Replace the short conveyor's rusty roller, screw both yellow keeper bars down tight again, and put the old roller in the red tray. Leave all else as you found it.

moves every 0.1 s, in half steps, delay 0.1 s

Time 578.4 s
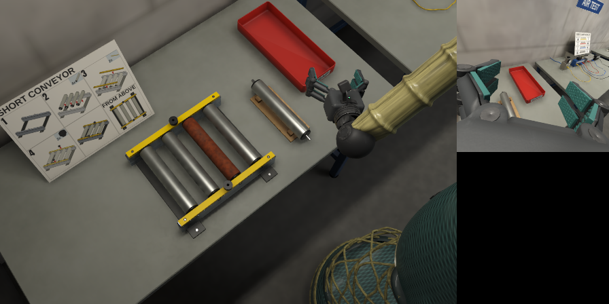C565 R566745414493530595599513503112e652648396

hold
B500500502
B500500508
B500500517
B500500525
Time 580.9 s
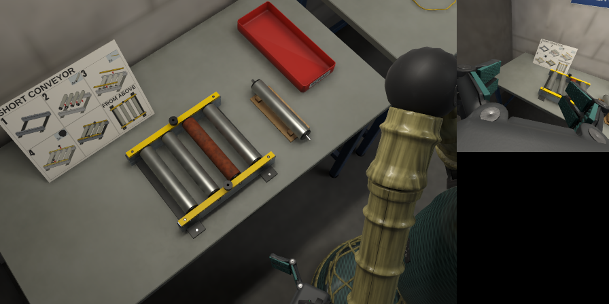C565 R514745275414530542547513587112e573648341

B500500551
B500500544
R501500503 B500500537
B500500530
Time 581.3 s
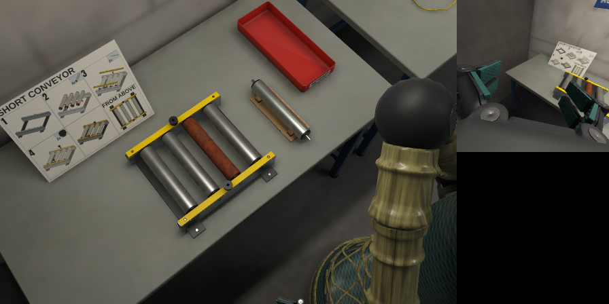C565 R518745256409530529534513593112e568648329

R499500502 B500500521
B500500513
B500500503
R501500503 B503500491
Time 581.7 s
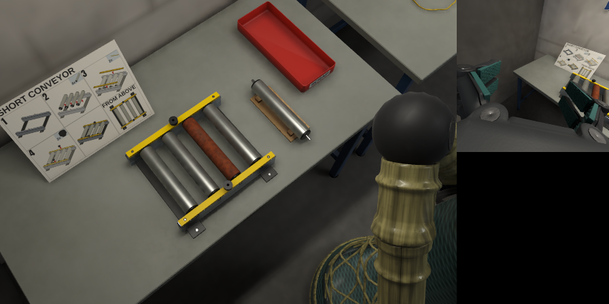C565 R520745250408530526530513594112e567648325

B508500476
R496500502 B512500460
R495500504 B516499447
B519499438
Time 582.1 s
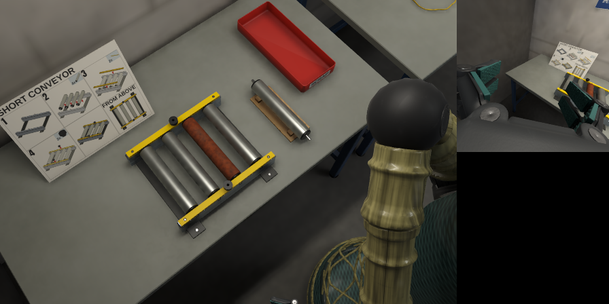C565 R510745266411530536541513590112e565648335

B521499433
B522499430
R500500500 B522499432
B520499438
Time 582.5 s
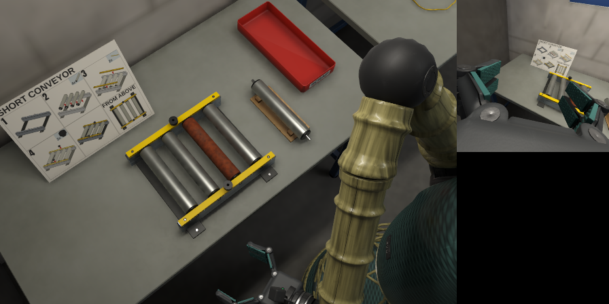C565 R497745297420530553558513580112e565648354

B517499447
B513499460
B508500474
R501500496
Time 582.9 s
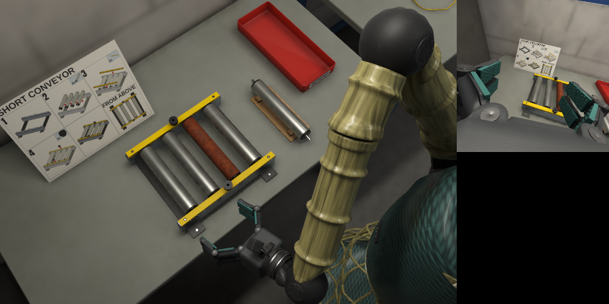C565 R493745318428530562568513572112e567648366

R502500494
hold
hold
hold
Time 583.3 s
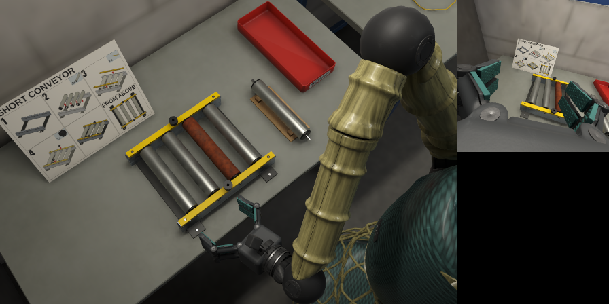C565 R493745318428530563568513572112e567648365

hold
R501498498
hold
hold
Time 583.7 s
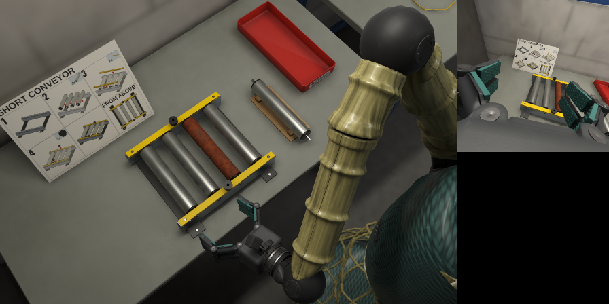C565 R493745317428530563568513572112e567648365

R500500500500500500460
R501504503494500498460
R502512508486500495460
R503522521476500493460
R502530528465500491481
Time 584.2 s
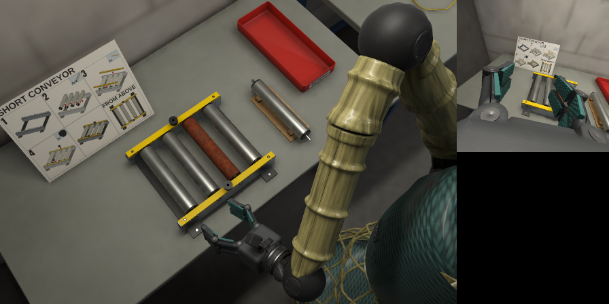C565 R493747319429536560568517571065e566649373

R503536534459502486500
R504538537454504483500
R502538536452504484500
R504540537452506484500
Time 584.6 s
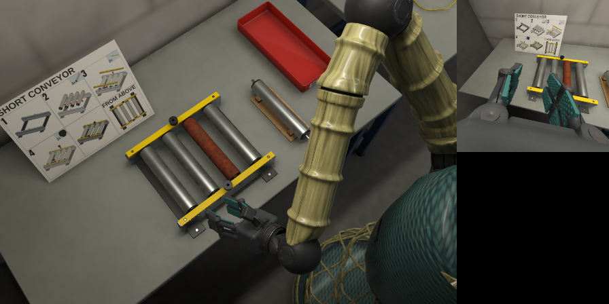C565 R494755326435560546572531562050e564657399

R506542538454508483500
R504544539453510480500
R504550544454512478500
R503554548455516477500
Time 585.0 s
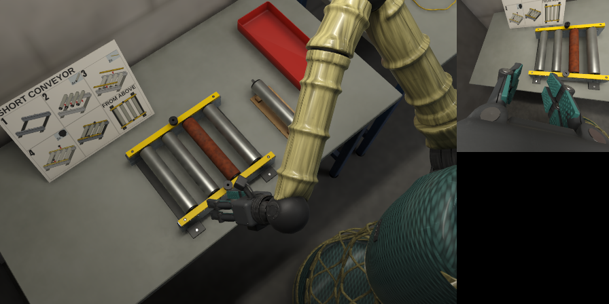C565 R495765334447581526581539544050e565672426

R504560554458522473500
R506566558459526472500
R508574563465530469500
R509576569473534469500
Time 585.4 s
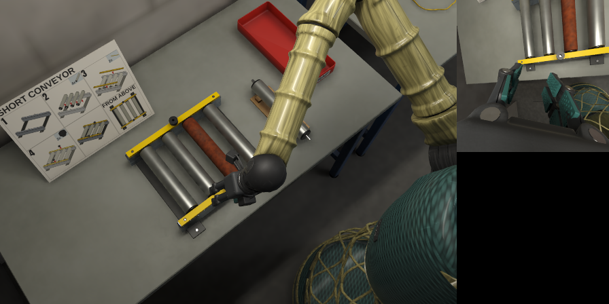C565 R496778346468595506594531517050e569690446

R508578566483536469500e507570553
R508574563490534472500
R506564555495530475500
R506550545499524480500
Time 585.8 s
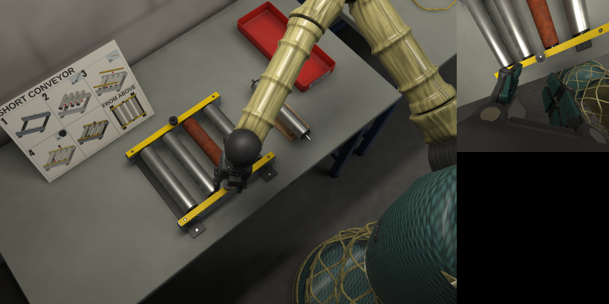C565 R498795361490600499599510489050e570702455

R504534529500518486500
R503520517501512491500
R500508507
hold
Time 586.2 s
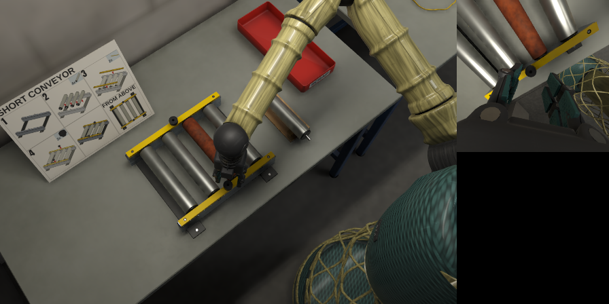C565 R499802367500600500597500477050e569705456

hold
hold
hold
R498510499500500500494
R497524498
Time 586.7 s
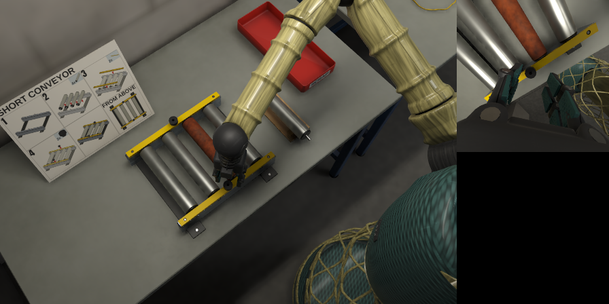C565 R498803367500600500597500477048e569705456

R493542495
R492552494500502500500
R493548495e479526495
R495538497e486524500
